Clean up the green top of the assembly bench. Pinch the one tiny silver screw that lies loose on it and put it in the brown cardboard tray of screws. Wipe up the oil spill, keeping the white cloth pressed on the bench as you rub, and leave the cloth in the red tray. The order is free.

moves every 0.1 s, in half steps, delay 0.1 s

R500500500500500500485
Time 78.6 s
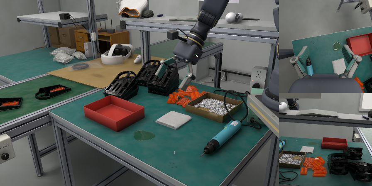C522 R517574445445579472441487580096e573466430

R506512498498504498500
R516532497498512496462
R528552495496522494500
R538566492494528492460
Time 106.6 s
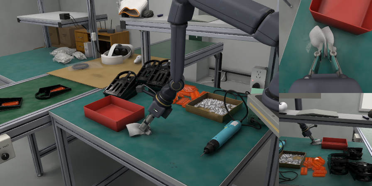C522 R498628474448583520537501593009e531507449

R541508420
R492506408e460500452
R445506432e464500453
R417506471e475504465
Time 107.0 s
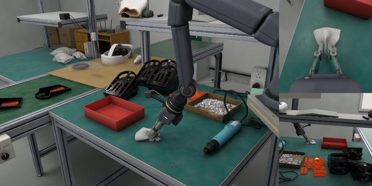C522 R502628459450584521538499593009e527506443

R417506521e490510494
R443506564
R492504586
R540506584
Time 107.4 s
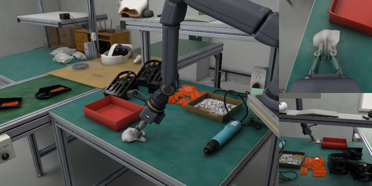C522 R488628465450584519537500593009e525506441

R576506547
R590506500
R568508453
R535508423
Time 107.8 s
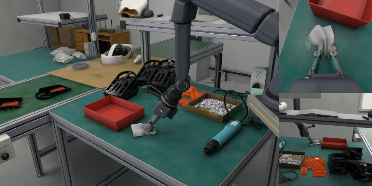C522 R502628471448583521537500593009e533506450

R489506418
R447506436
R425506477
R425506521
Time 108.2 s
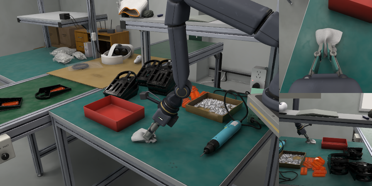C522 R498628458450584521538499593009e525506440

R453506562
R493506582e526516547
R539506574e530510545
R568506547
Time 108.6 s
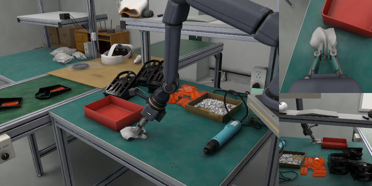C522 R491628469449584519536501593009e528507445

R555506524
hold
hold
hold
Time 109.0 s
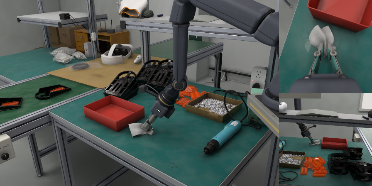C522 R498628474448583520537501593009e532507450

R476508491
R447508474
R446506442
R479506425
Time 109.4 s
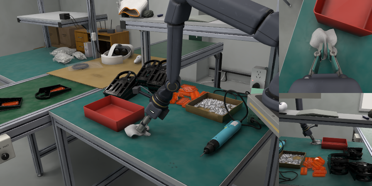C522 R492628470450584521538499593009e529507446

R521506427
R556506452
R572508493
R567508531
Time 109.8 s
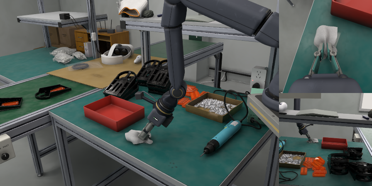C522 R497628458448583521537500593009e523506437

R543506560
R509506574
R470506561
R441506534
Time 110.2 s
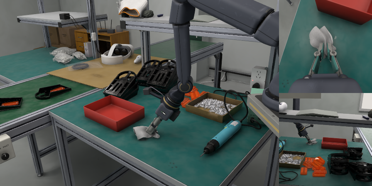C522 R502628469449584519536501593009e530506447

R436506493
R448506454
R483506433
R519506433
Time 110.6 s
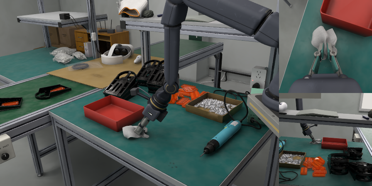C522 R491628466450584521537499593009e526507442

R552508460
R570508491
R563506531
R543506560
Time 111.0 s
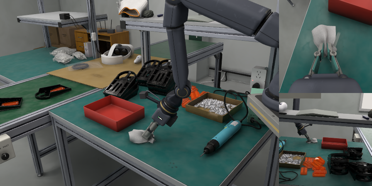C522 R500628460448583520537500593009e524507439

R505506572
R468506561
R439506529
R429506489
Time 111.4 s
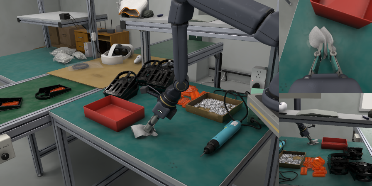C522 R499628472450584519537501593009e530506447

R448506450
R483506427
R525506431e485498477
R560506453e506498508
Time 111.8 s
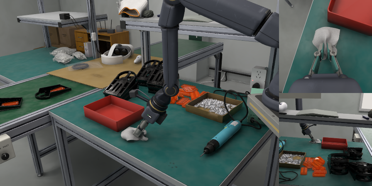C522 R491628461449583521537499593009e523507437

R576508497
R572508537e528506543
R541506568
R501506582
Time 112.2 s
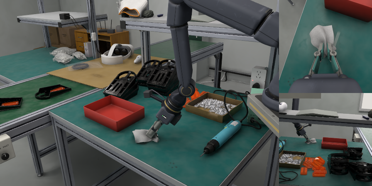C522 R503628463448583519536501593009e526506442

R459506566
R429506531
R425506483
R441506440
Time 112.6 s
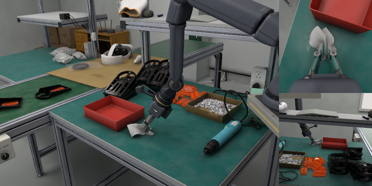C522 R494628472450584520537500593009e530507447

R485506419e462502448
R533506421e483498469
R570508455e504500506
R586508496
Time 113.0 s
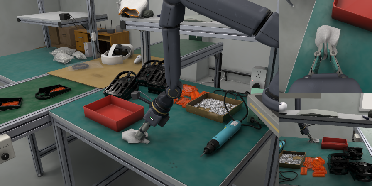C522 R494628458448583521537500593009e523506437

R574508545
R545506580
R498506588
R451506574
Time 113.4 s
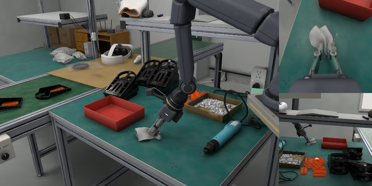C522 R504628468449584519536501593009e530506446

R419506529
R415506477
R441506430e452506442
R482506411e458500442
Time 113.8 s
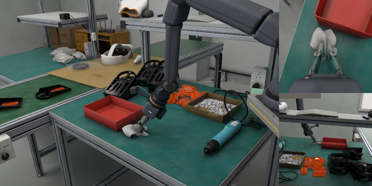C522 R489628470450584521537500593009e528507445

R501506434e474500461
Re491502486
hold
R504506494
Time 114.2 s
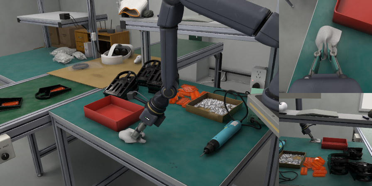C522 R488628460449583521537499593009e522507436

R504506500
R501508536
R505508574
R540506586
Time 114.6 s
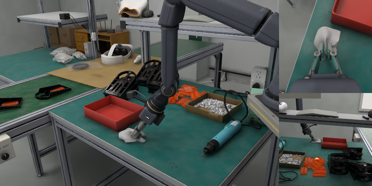C522 R488628464449584519537501593009e524507439

R575506561
R589508510
R581508463
R545508426
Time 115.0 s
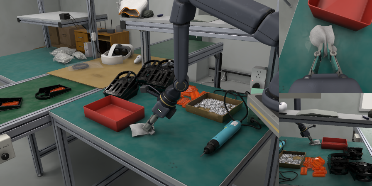C522 R501628472448583520537500593009e532507449

R500506414
R455506432
R425506465
R422506513
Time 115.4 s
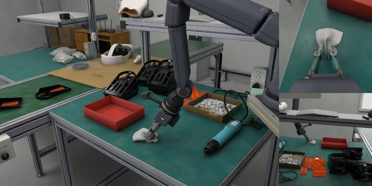C522 R499628458450584521538499593009e525506440

R440506555e515514533
R483504581e528516551
R529506581e530514549
R568506549
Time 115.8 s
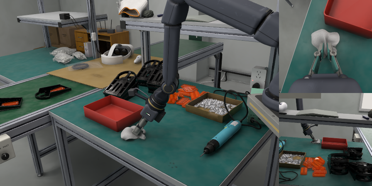C522 R490628469449584519536501593009e527507443

R584506509
R569508463
R539508430
R495506424
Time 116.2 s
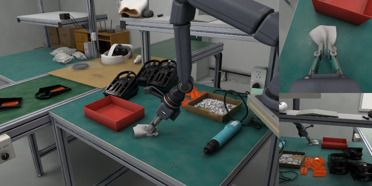C522 R503628468448583521537500593009e530507447

R457506436
R433506473
R428506513
R448506552
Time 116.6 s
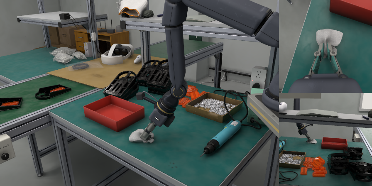C522 R495628459450584520537499593009e524506438

R487506575
R529506573
R564506547
R574506503
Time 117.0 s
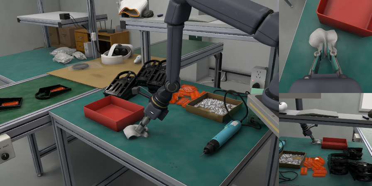C522 R494628471449583520537501593009e529507446

R567506463
R533508435
R495508424
R456506442
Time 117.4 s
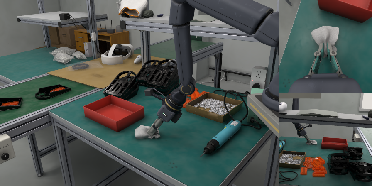C522 R503628464449583521538499593009e529506445

R431506473
R429506517
R448506554
R489506577e534514559
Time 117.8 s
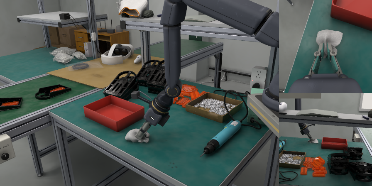C522 R491628461450584520537500593009e524506439

R533506579
R568506545
R584506503
R568508457
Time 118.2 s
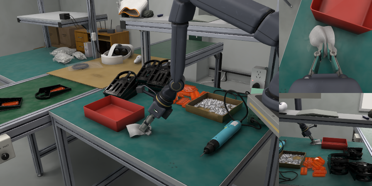C522 R498628472448583520537500593009e532507450

R537508426
R489506420
R447506436
R425506475
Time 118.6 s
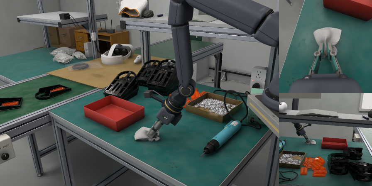C522 R501628460449584521538499593009e528506444

R421506519
R449506562
R492506586e528516551
R541506580e534512551
